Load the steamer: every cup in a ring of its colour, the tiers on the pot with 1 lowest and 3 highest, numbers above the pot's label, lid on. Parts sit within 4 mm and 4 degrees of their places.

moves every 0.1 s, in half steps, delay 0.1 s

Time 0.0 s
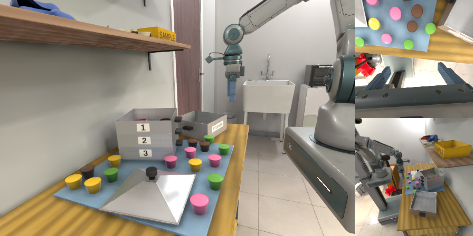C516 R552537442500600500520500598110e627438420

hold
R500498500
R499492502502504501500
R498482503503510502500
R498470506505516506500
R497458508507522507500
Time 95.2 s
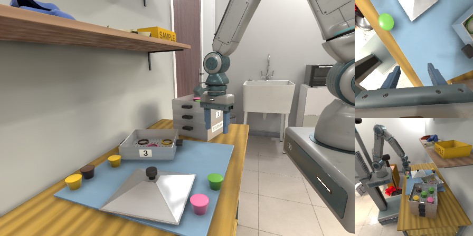C516 R531562413500600501432500573063e569429384

R477552399500506500500
R481554404499506502500
R481554414499506502500
R487548435
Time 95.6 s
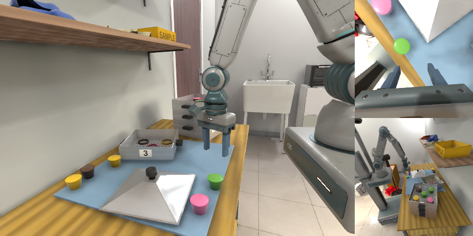C516 R526573392500600501435499576063e559434377

R490540454498502499500
R494524477
hold
R500500500
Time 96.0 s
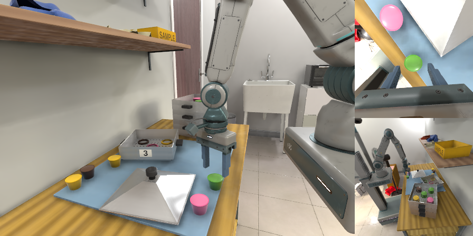C516 R524581381500600500437500578063e550439373

hold
R502504501
R501522498502502501500
R502542497
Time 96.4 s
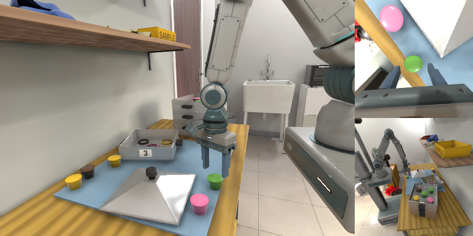C516 R524582381500600500437500577063e550439373

R499544497
R500534500
R500516500
R500506500
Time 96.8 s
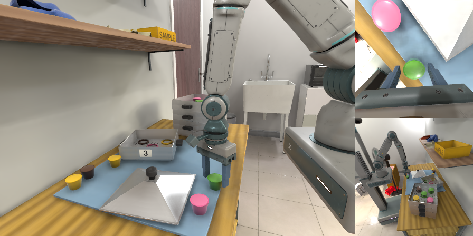C516 R524590381500600501437499578063e543445374

hold
R500500500499500502483
hold
hold
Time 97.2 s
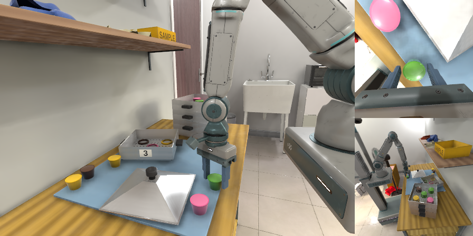C516 R524590381499600500437499578047e542446375

hold
hold
hold
R499478502
R497458505
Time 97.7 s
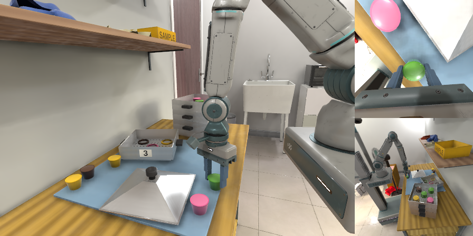C516 R524590381499600500437499578047e542446376

R485446521e538466487
R470448540e534474497
R451452561e523484513
R443458575e512496528
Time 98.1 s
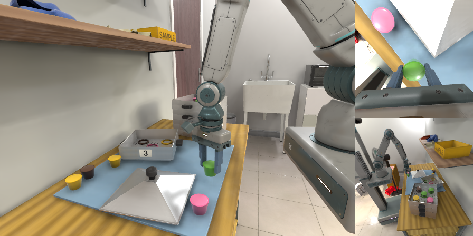C516 R520580386499600500437499578047e549439374

R439464582
R438470583
R438472583
R436474582
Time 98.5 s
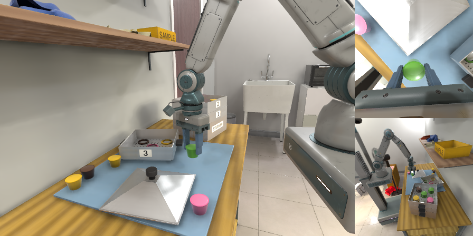C516 R507572404499600500437500578047e551439380

R435478584500498500500
R435484584
R435488584
R435492584
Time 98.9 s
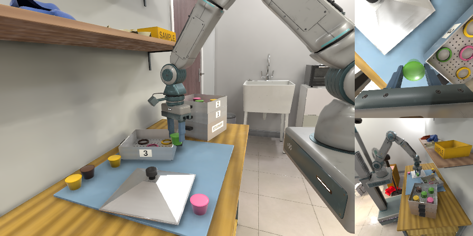C516 R494568421500600500437500577047e547445388

R440502580
R446510572
R458520554
R472524534
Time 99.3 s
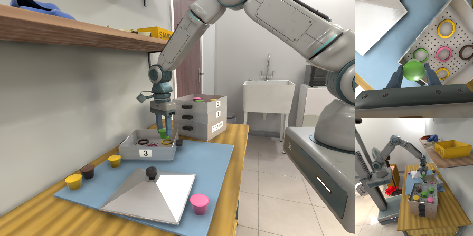C516 R483569437500600500437500577047e540454397

R486518517
hold
hold
hold
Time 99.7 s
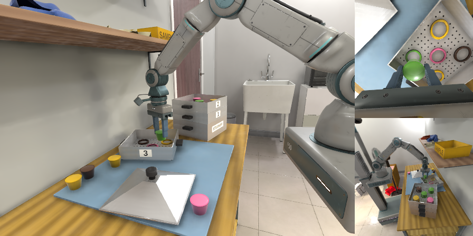C516 R480572441500600500437500577047e537460400

hold
hold
R501526498
R501554498
R501572498e474540506
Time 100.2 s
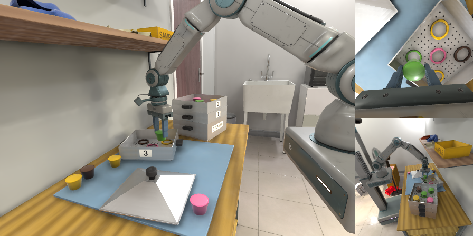C516 R480573440499600500437499577047e537460400

R500566500
R501546498
R502526501500502500516
hold
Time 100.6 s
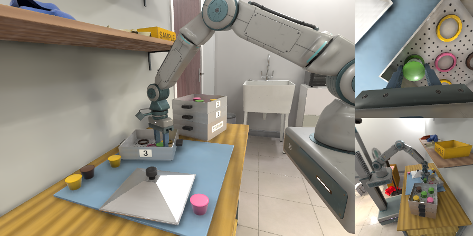C516 R480586440500600500437500577047e533468402

hold
R500500500
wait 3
R500478500
R497454501
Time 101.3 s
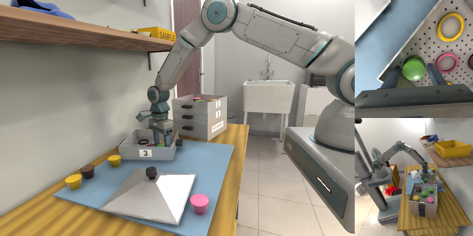C516 R480587440500600500437500578063e532468402

R481436504499502502500
R459432506498506503500
R428444502497510505500
R402456493495512507500
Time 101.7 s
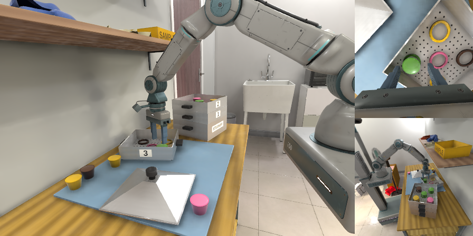C516 R476576441499600499439500579063e534464401

R390472480494514508500
R390484470494514508500
R395498454494514508500
R401512446496514509500
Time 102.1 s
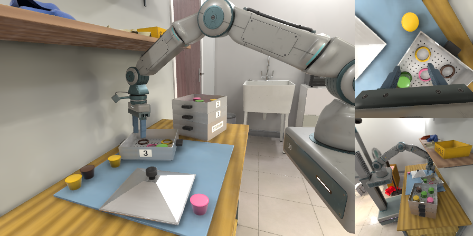C516 R455569438493600496446500584063e528474400

R416530439496514509500
R433544442496514509500
R456548455497512508500
R474544470497508508500
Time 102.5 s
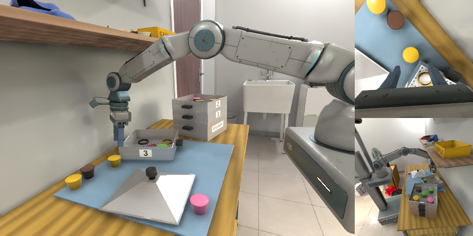C516 R437575426487599494455500589063e521487396

R490526486
R498510496499502502500
hold
hold
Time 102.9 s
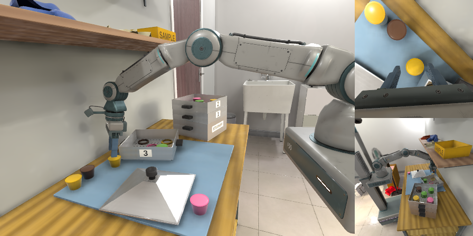C516 R434581422484598493459499591063e519491395

R502524504
R503548507
R502552504
R502536501
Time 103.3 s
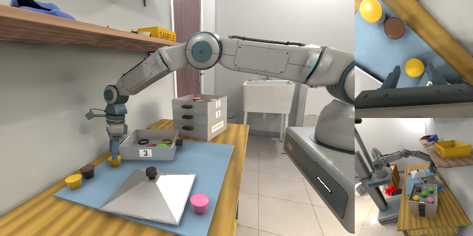C516 R434585423484598493459499591063e519494395

R500516500500500500500
hold
hold
R500498500500500500483
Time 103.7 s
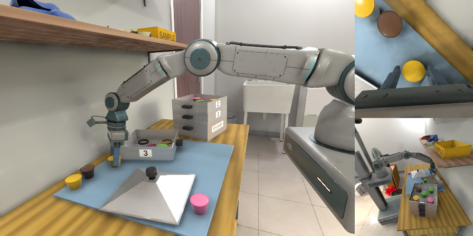C516 R434590423484598493459500591063e518498396

R500500500
hold
hold
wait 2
R500482500
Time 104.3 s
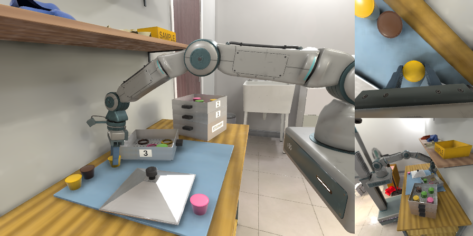C516 R434590423484598493459500591047e518498396

R501460498
R499434494500498500500
R502422489500494500500
R512416501500488500500
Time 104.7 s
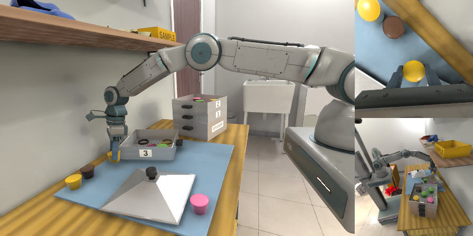C516 R434583423484598493459500591047e519493395

R527418521500486500500
R542446551498486499500e527452521
R552478570498486499500
R553506575498490499500
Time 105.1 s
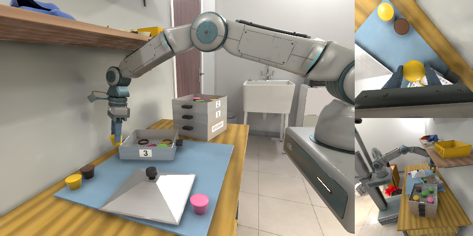C516 R439567427485598492451499587047e524481397

R546516571500492500500
R536524557500494500500
R525522541500496500500
R514514522
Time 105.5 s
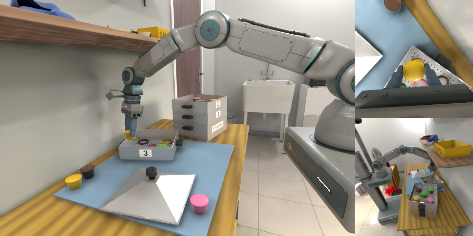C516 R449570441486598490445500584047e528479405

hold
hold
hold
R500526500
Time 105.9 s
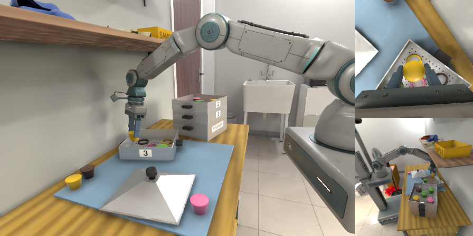C516 R451572444486598490445500583047e528480407

R501552498500498500500
R501570498
R500564500
R500546500
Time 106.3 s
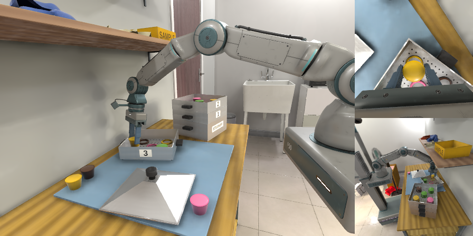C516 R451581443486598490444500583047e527485408

R500524500502500501516
R500508500
R500502500500500500500
hold
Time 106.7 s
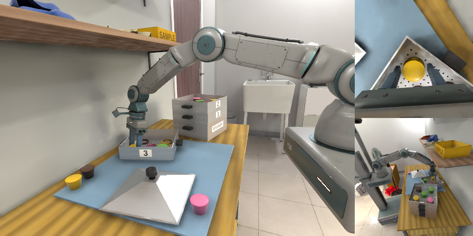C516 R451587443486599491444500583063e526488409

R500500500
hold
hold
hold
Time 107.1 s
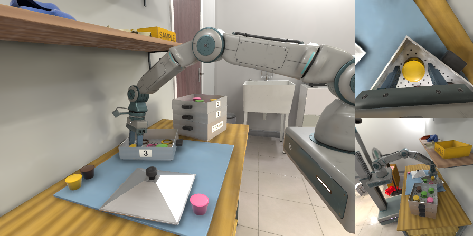C516 R451587443486599490444500583063e526489409

R500478500
R502452497
R510432485501506498500
R524432465501512498500
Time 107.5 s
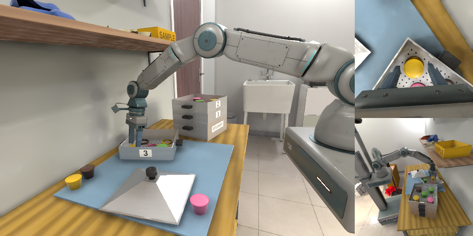C516 R451581443486599490444500583063e527486408

R541444441502520497500
R557464421503526495500
R566482407502530494500
R568492406502530494500
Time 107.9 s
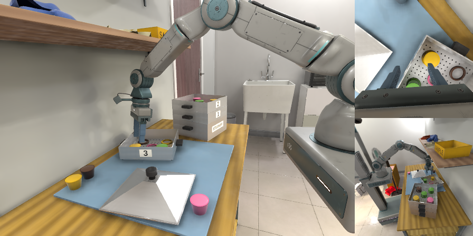C516 R460571430487599494458499591063e531467399

R568498406502530494500
R569500404502530494500e521448420
R569504404502530494500
R568506406502530494500
